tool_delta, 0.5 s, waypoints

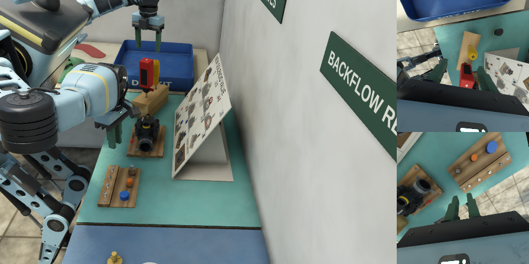R -201 593 839, 1 100 0, -37 0 -93, 20. L -158 453 1285, 0 100 0, 94 0 -34, 69. Base. Camera 703, 4 54 84, 100 -8 0

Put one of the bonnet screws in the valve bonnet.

R540619548499499455500 L500500500500500500499 B500500500
